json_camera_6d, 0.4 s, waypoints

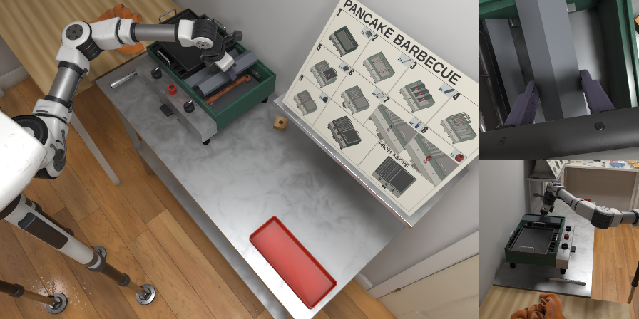R -43 -298 1255, 25 25 93, 65 67 -36, 54. Base. Camera 1133, 0 -47 -88
{"arm": {"position": [-0.043, -0.298, 1.255], "rotation": [0.715, -0.699, -0.006, 0.651, 0.670, -0.355], "gripper": 0.054}, "base": [0.000, 0.000, 0.000]}

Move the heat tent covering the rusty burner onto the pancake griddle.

{"arm": {"position": [-0.043, -0.312, 1.229], "rotation": [0.715, -0.699, -0.007, 0.652, 0.671, -0.353], "gripper": 0.044}, "base": [0.000, 0.000, 0.000]}
